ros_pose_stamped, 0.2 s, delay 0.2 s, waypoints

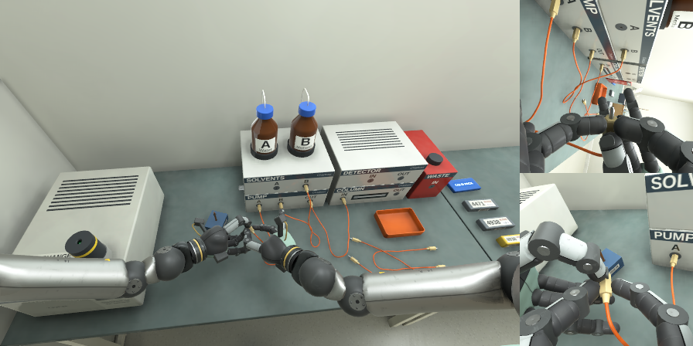R 471 -21 173, 74 53 -42, 49 -84 -22, 9, tips 0 -15 145, 23 102 129, 0 12 147, -23 103 129. L 487 -10 165, 47 -84 -26, 13 -23 96, 5, tips 0 15 129, 23 -87 141, 0 -7 131, -23 -78 145. Base. Camera 132 -7 798, 66 -6 -75, -10 -100 0
right_pose: {position: {x: 0.4712, y: -0.0206, z: 0.1729}, orientation: {x: -0.826, y: -0.159, z: -0.489, w: 0.229}}
right_gripper: {position: 0.0089}
right_thumb: {thumb_x: 0.0000, thumb_y: -0.0148, thumb_z: 0.1453}
right_index: {index_x: 0.0230, index_y: 0.1023, index_z: 0.1294}
right_middle: {middle_x: 0.0000, middle_y: 0.0118, middle_z: 0.1468}
right_ring: {ring_x: -0.0230, ring_y: 0.1027, ring_z: 0.1289}
left_pose: {position: {x: 0.4868, y: -0.0105, z: 0.1646}, orientation: {x: 0.769, y: 0.204, z: 0.153, w: 0.587}}
left_gripper: {position: 0.0049}
left_thumb: {thumb_x: 0.0000, thumb_y: 0.0154, thumb_z: 0.1294}
left_index: {index_x: 0.0230, index_y: -0.0868, index_z: 0.1415}
left_middle: {middle_x: 0.0000, middle_y: -0.0072, middle_z: 0.1308}
left_ring: {ring_x: -0.0230, ring_y: -0.0777, ring_z: 0.1451}
base: {forward: 0.0000, left: 0.0000, turn_left: 0.000}

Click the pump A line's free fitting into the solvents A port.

right_pose: {position: {x: 0.4726, y: -0.0208, z: 0.1729}, orientation: {x: -0.827, y: -0.159, z: -0.489, w: 0.229}}
right_gripper: {position: 0.0000}
right_thumb: {thumb_x: 0.0000, thumb_y: 0.0217, thumb_z: 0.1202}
right_index: {index_x: 0.0230, index_y: 0.0937, index_z: 0.1364}
right_middle: {middle_x: 0.0000, middle_y: -0.0375, middle_z: 0.1044}
right_ring: {ring_x: -0.0230, ring_y: 0.0947, ring_z: 0.1359}
left_pose: {position: {x: 0.4864, y: -0.0105, z: 0.1647}, orientation: {x: 0.768, y: 0.205, z: 0.153, w: 0.587}}
left_gripper: {position: 0.0000}
left_thumb: {thumb_x: 0.0000, thumb_y: 0.0144, thumb_z: 0.1284}
left_index: {index_x: 0.0230, index_y: -0.0878, index_z: 0.1415}
left_middle: {middle_x: 0.0000, middle_y: -0.0052, middle_z: 0.1288}
base: {forward: -0.0001, left: 0.0000, turn_left: 0.000}
